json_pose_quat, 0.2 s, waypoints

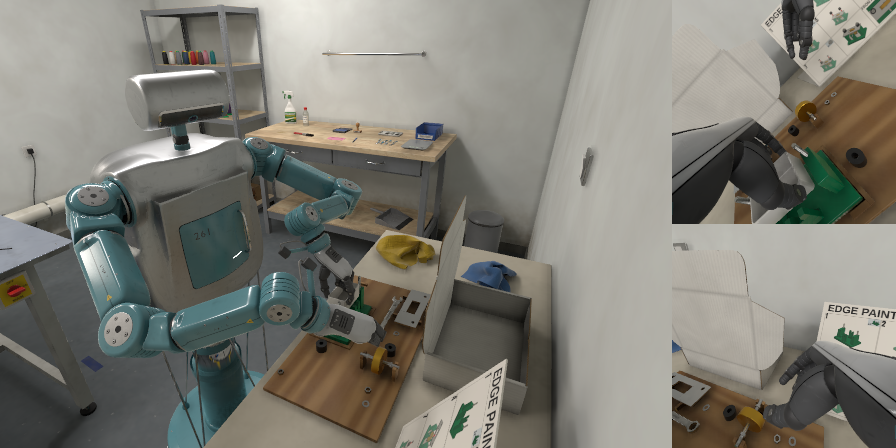R 622 -36 182, -8 61 -79, 99 13 0, 22, tips 15 21 125, 15 72 125, 6 44 74. L 461 96 120, 0 1 -100, -99 -12 0, 30, tips 15 -16 124, 15 -77 125, 6 -45 63. Base. Camera 906 -539 721, -52 73 -45, 82 57 -2
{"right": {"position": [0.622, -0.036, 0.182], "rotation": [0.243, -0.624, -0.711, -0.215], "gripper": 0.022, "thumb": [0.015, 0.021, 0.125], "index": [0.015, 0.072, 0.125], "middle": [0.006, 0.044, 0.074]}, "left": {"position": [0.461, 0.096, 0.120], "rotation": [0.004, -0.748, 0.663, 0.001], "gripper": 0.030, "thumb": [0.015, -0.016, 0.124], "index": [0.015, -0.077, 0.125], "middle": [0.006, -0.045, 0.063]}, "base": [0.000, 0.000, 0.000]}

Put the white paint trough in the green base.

{"right": {"gripper": 0.021}, "left": {"position": [0.461, 0.096, 0.093], "rotation": [0.003, -0.748, 0.664, 0.002], "gripper": 0.015, "thumb": [0.016, -0.036, 0.121], "index": [0.017, -0.058, 0.122], "middle": [0.006, -0.044, 0.064]}}
